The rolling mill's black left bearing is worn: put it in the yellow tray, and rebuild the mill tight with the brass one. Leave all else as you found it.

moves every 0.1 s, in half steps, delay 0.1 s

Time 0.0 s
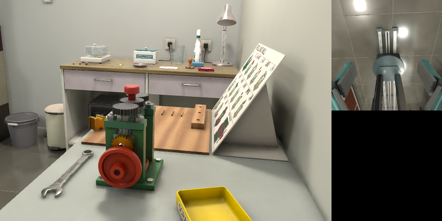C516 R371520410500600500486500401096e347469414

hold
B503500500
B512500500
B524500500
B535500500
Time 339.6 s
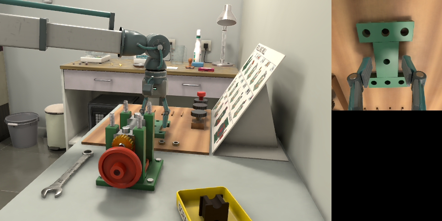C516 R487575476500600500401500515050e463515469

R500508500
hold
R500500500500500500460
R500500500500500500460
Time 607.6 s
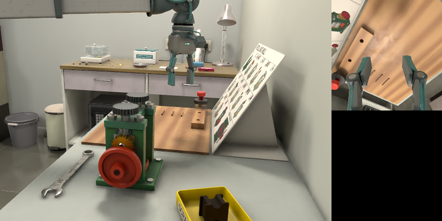C516 R507543482500600499415500447052e483487475

R553526616502440500500
R553526616502440500495
R553526618500438500500
R553526616500440500500
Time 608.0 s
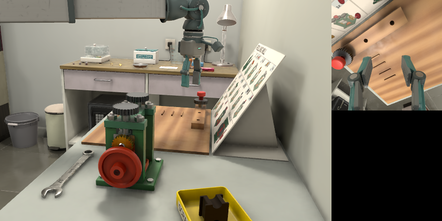C516 R517547502500600500440500420047e493491494

R550524611500442500500
R546520599500448500500
R535516577500458500500
R524512552502472500500
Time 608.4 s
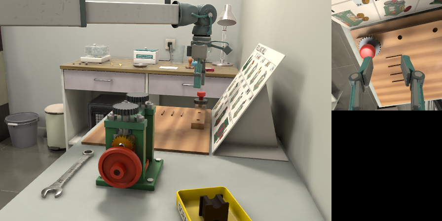C516 R526552522500600499472499404047e503495512

R512506528502484500500
R505502513
hold
hold
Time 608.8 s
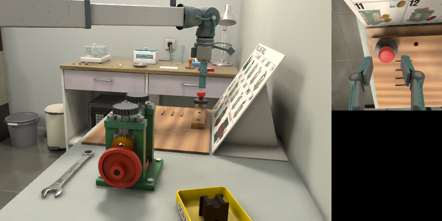C516 R529553529500600500485500401047e506496518

hold
R500512498
R500524498
R500534498
R500538500
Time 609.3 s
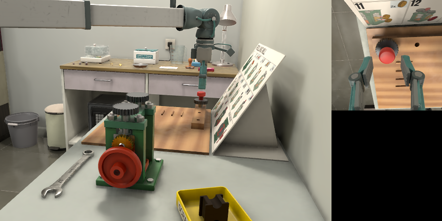C516 R529555528500600500485500401047e506498518

R498538500
R498532500
R500520500
R500510500
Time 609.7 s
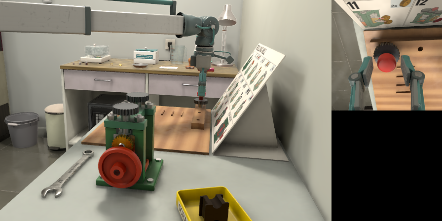C516 R529561528500600500485500401047e506503518

hold
R500502500500500500460
R500500500500500500460
R500500500500500500460
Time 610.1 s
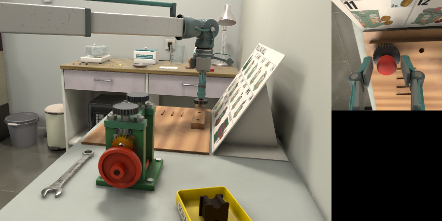C516 R529562528500600500485500401047e506505518

R500500500500500500460
R500500500500500500467
hold
hold
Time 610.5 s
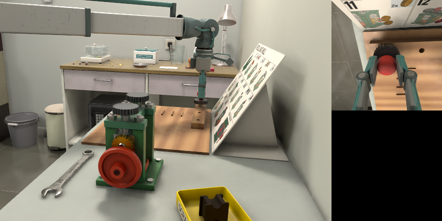C516 R529562528500600500485500401031e506505518

hold
R500482500
R500464498
R497438493
R490424480
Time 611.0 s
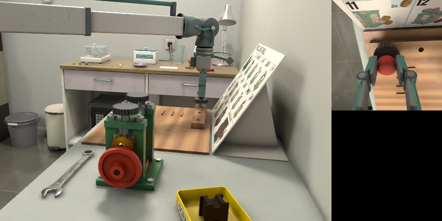C516 R529560528500600500485500401030e506503518

R478424447
R463436415
R454448391500498500500
R450454379
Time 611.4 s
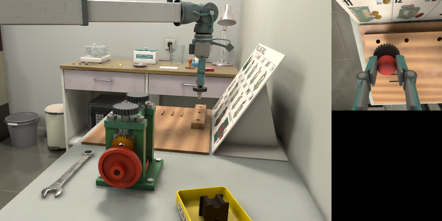C516 R526548521500600500485500401030e502492511

R448458378
R448458378500498500500
R448456378
R447458376498498500500
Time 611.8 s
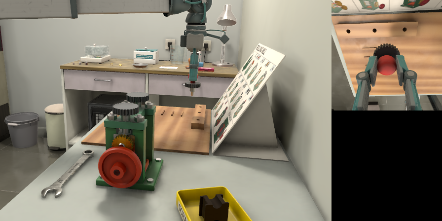C516 R517541500500600500486500401030e493485491

R448458378498498500500
R450458377
R448456378500498500500
R447458376500498500500
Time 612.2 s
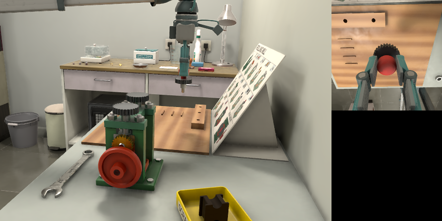C516 R508533479500600500487500401030e483479472

R448458378
R448458378500498500500
R448458378498498502500
R448458378
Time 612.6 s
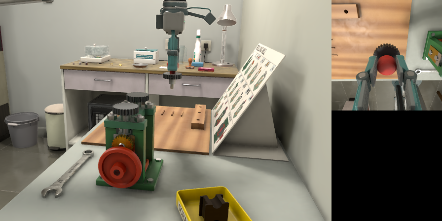C516 R498526457500600500488500401030e474473453

R448458378498498500500
R448462378500496500500
R447470374
R447478374
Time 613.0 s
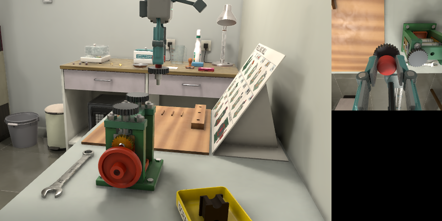C516 R489520436500600500490500401030e465467434

R447490376
R451502385498498500500
R463526413
R478546447
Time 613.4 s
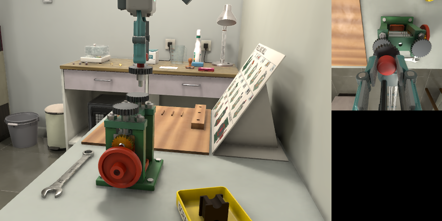C516 R480517414500600500491500400030e456465415

R492556477
R498548492500500500500
R500530498
hold
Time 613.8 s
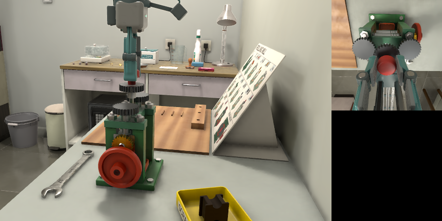C516 R477526408500600500491500400030e453473409

hold
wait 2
R500500502
R500504502
R500508500
